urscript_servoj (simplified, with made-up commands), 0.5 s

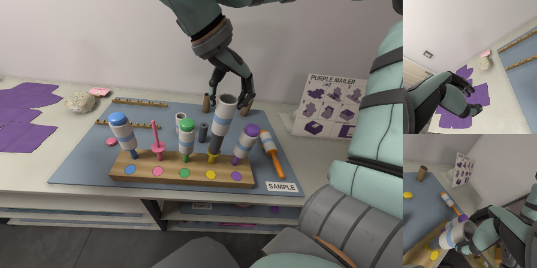R joints 156 66 -119 113 -112 154 -73, 366 -233 1134, -3 2 -100, -43 -90 0, 46, tips 13 10 104, 18 69 105, 4 69 105. L joints 106 76 -72 92 107 -86 67, 615 273 1097, 2 0 -100, -100 1 -2, 27, tips 13 -19 104, 18 -59 105, 3 -59 105. Torso joints 186. Base. Head -29 37. Camera 172 -42 1304, 56 -39 -73, -48 -87 10
right: servoj([2.7301, 1.1577, -2.0721, 1.9701, -1.9482, 2.6822, -1.2690])
right: rq_move(109)
right: set_thumb([0.013, 0.010, 0.104])
right: set_index([0.018, 0.069, 0.105])
right: set_middle([0.004, 0.069, 0.105])
left: servoj([1.8545, 1.3305, -1.2600, 1.6008, 1.8702, -1.4981, 1.1645])
left: rq_move(169)
left: set_thumb([0.013, -0.019, 0.104])
left: set_index([0.018, -0.059, 0.105])
left: set_middle([0.003, -0.059, 0.105])
set_torso([0.186])
set_base([0.000, 0.000, 0.0000])
set_head([-0.5145, 0.6459])

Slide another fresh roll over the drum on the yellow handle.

right: servoj([2.8382, 1.1073, -2.1643, 1.9252, -1.9776, 2.7312, -1.3692])
right: rq_move(141)
right: set_thumb([0.013, 0.015, 0.104])
right: set_index([0.018, 0.064, 0.105])
right: set_middle([0.004, 0.064, 0.105])
left: rq_move(168)
left: set_index([0.018, -0.060, 0.105])
set_base([0.000, 0.000, 0.0005])
